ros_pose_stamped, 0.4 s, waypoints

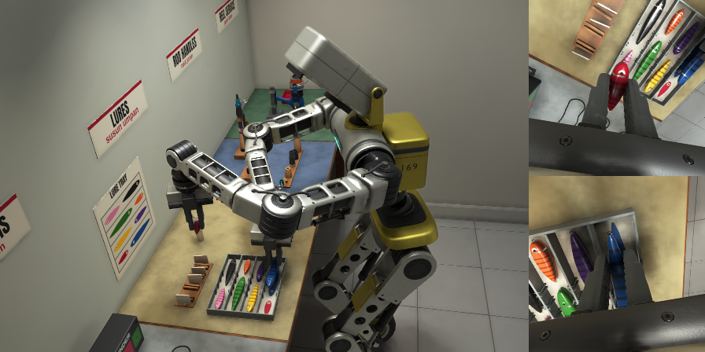R 327 147 47, 0 0 -100, -97 26 0, 16. L 520 180 234, 0 0 -100, -100 -1 0, 16. Base. Camera 337 1238 1033, -1 -84 -54, -99 7 -10
right_pose: {position: {x: 0.3271, y: 0.1472, z: 0.0465}, orientation: {x: 0.609, y: -0.793, z: -0.001, w: 0.002}}
right_gripper: {position: 0.0158}
left_pose: {position: {x: 0.5195, y: 0.1798, z: 0.2335}, orientation: {x: -0.711, y: 0.704, z: 0.001, w: 0.002}}
left_gripper: {position: 0.0161}
base: {forward: 0.0000, left: 0.0000, turn_left: 0.000}

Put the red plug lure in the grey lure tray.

right_pose: {position: {x: 0.3248, y: 0.1483, z: 0.0289}, orientation: {x: 0.609, y: -0.793, z: -0.001, w: 0.002}}
right_gripper: {position: 0.0099}
left_pose: {position: {x: 0.5195, y: 0.1798, z: 0.2336}, orientation: {x: -0.711, y: 0.704, z: 0.001, w: 0.002}}
left_gripper: {position: 0.0102}
base: {forward: -0.0002, left: 0.0000, turn_left: 0.000}
